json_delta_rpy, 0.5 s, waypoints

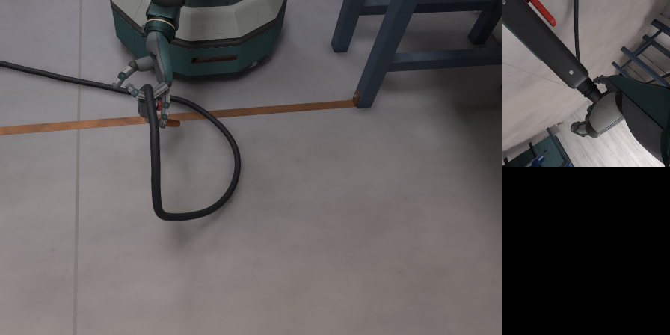R 626 -250 363, 53 -82 -19, 72 56 -42, 55, tips 15 16 124, 25 136 105, 5 37 107. Base. Camera 1333 -226 1102, -54 20 -81, 22 97 10

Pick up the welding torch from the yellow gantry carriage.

{"arm": {"position": {"x": 0.4, "y": 2.3, "z": 2.1}, "rotation": {"roll": 0.6, "pitch": 0.0, "yaw": 0.0}, "thumb": {"thumb_x": 0.1, "thumb_y": -0.1, "thumb_z": 0.0}, "index": {"index_x": -0.1, "index_y": 0.2, "index_z": -0.1}, "middle": {"middle_x": 0.1, "middle_y": -2.0, "middle_z": -1.4}}, "base": {"forward": -2.2, "left": 0.0, "turn_left": 0.0}}
